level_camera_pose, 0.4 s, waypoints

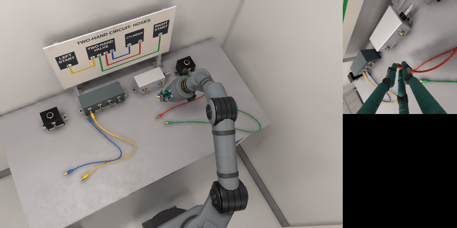R 94 1215 611, -47 87 16, 78 32 54, 17. Camera 1326, 10 91 39, 99 -11 0
R523804403453587516578532554017

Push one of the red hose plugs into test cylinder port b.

R528806409458588525590535527000
